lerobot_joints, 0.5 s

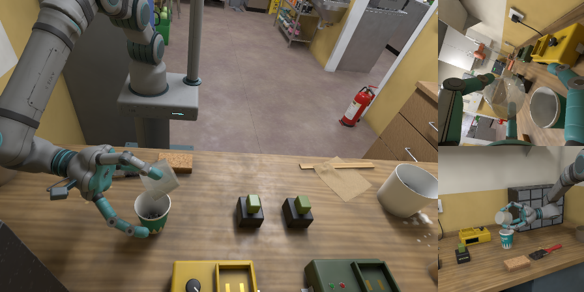R joints 15 35 14 74 87 89 62, 666 113 169, 24 97 -6, -10 -3 -99, 110, tips 0 -49 178, 81 47 179, -43 28 181. Camera 989 174 609, -72 14 -68, 6 99 13
{"j1.pos": 15.1, "j2.pos": 34.6, "j3.pos": 14.5, "j4.pos": 74.4, "j5.pos": 86.5, "j6.pos": 89.2, "j7.pos": 61.7, "grip.pos": 60, "thumb_x.pos": 0.0, "thumb_y.pos": -49.5, "thumb_z.pos": 178.5, "index_x.pos": 81.0, "index_y.pos": 46.7, "index_z.pos": 178.9, "middle_x.pos": -43.3, "middle_y.pos": 27.8, "middle_z.pos": 180.8}

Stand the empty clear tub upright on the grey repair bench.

{"j1.pos": 15.7, "j2.pos": 28.2, "j3.pos": 10.7, "j4.pos": 71.0, "j5.pos": 69.1, "j6.pos": 85.9, "j7.pos": 49.2, "grip.pos": 51, "thumb_x.pos": 0.0, "thumb_y.pos": -45.4, "thumb_z.pos": 177.9, "index_x.pos": 81.2, "index_y.pos": 46.7, "index_z.pos": 178.9, "middle_x.pos": -39.6, "middle_y.pos": 22.8, "middle_z.pos": 179.6}
